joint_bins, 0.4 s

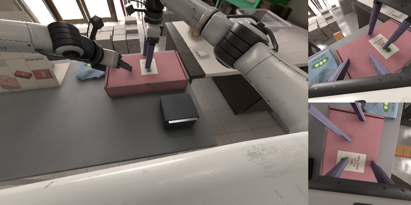R joints 86 6 -65 44 76 -96 -53, 620 -60 884, 4 18 -98, 100 -3 3, 90. L joints 114 32 -121 105 -111 40 59, 586 64 885, 57 -31 -76, -48 -88 -1, 80. Torso joints 261. Base. Head -10 56. Camera 138 -12 1218, 55 -10 -83, -18 -98 0

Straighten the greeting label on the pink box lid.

124 137 128 151 126 128 139 181 128 128 128 128 128 128 128 159 128 128 128 128 128 128
